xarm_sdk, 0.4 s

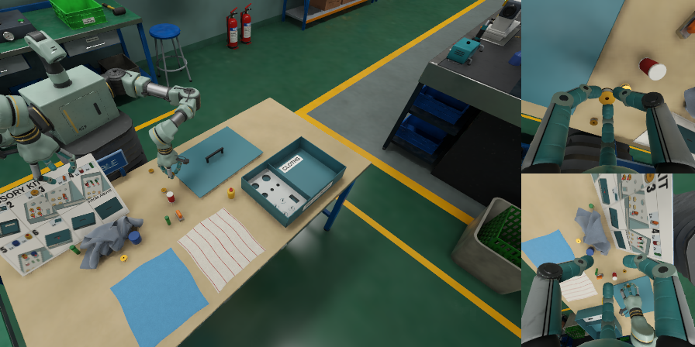R 438 -259 381, 0 0 -100, -50 87 0, 50, tips 0 -33 147, 29 17 147, -29 17 147. L 492 84 91, -1 -4 -100, 77 -64 2, 20, tips 0 16 146, 17 -10 146, -15 -9 146. Base. Camera 1249 -343 1062, -34 54 -77, 81 59 5
right.set_servo_cartesian([438.1, -259.2, 380.7, 179.8, 0.1, -150.3])
right.set_gripper_position(298)
right.move_thumb(0.0, -32.6, 146.7)
right.move_index(28.7, 16.5, 146.5)
right.move_middle(-28.7, 16.5, 146.5)
left.set_servo_cartesian([492.4, 83.8, 91.3, 178.9, 1.8, 50.1])
left.set_gripper_position(119)
left.move_thumb(0.0, 16.5, 146.1)
left.move_index(16.8, -9.6, 145.7)
left.move_middle(-15.3, -9.4, 146.0)
base.move(0.0, 0.0, 0.0)

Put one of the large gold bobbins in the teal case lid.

right.set_servo_cartesian([438.1, -259.4, 380.8, 179.8, 0.1, -150.3])
right.set_gripper_position(300)
right.move_thumb(0.0, -32.7, 146.7)
right.move_index(28.5, 16.5, 146.8)
right.move_middle(-28.5, 16.5, 146.8)
left.set_servo_cartesian([569.4, 135.5, 74.6, 179.0, 1.6, 50.1])
left.set_gripper_position(31)
left.move_thumb(0.0, 8.7, 143.0)
left.move_index(6.8, -4.6, 140.7)
left.move_middle(-5.4, -2.8, 140.8)
